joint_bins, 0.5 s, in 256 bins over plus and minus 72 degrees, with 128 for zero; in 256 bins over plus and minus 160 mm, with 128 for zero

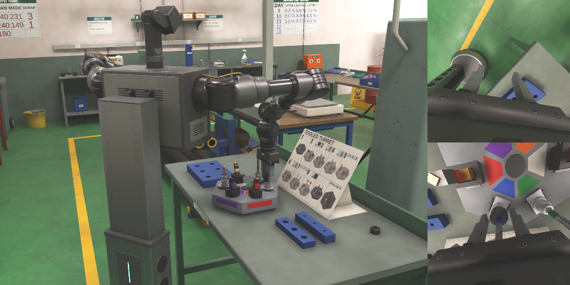R joints 95 39 -127 120 -58 -13 -158, 414 -288 118, 0 0 -100, 60 80 0, 45. L joints 108 55 -120 110 -73 5 -142, 470 401 232, 0 0 -100, 96 -27 0, 58. Torso joints 898. Base. Camera -1162 -922 751, 84 48 -27, 49 -87 -2

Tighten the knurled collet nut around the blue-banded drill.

127 128 129 128 127 128 138 0 128 128 128 128 128 128 128 133 128 128 128 128
